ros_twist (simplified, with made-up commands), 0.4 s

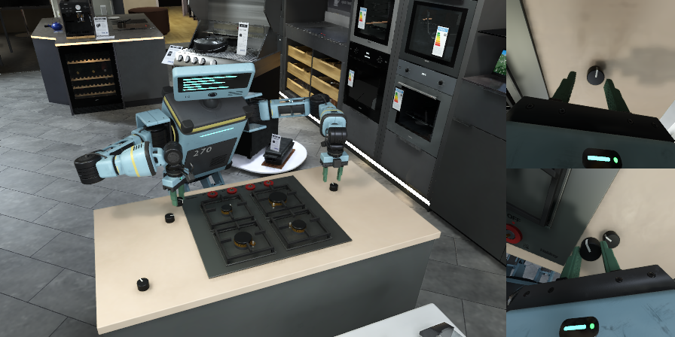R 354 -289 946, -1 0 -100, 51 -86 0, 35. L 552 355 926, 0 -1 -100, 42 91 -1, 53. Base. Camera 1586 -764 1812, -72 49 -49, 56 83 0

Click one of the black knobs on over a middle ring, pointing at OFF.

right_twist: {linear: {x: 0.015, y: 0.214, z: 0.010}, angular: {x: 0.00, y: 0.00, z: -0.70}}
right_gripper: {position: 0.022}
left_twist: {linear: {x: 0.020, y: 0.020, z: 0.000}, angular: {x: 0.00, y: 0.00, z: 0.00}}
left_gripper: {position: 0.053}
cmd_vel: {linear: {x: 0.000, y: 0.000}, angular: {z: 0.000}}
